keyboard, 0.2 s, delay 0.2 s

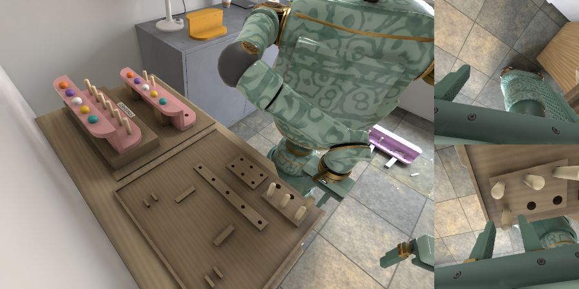R 294 551 316, 0 100 -1, -69 0 72, 36. L 453 527 120, 0 100 0, -91 0 42, 110. Base. Camera 638, 3 74 68, 100 -5 0

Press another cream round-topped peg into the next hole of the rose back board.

R> x36
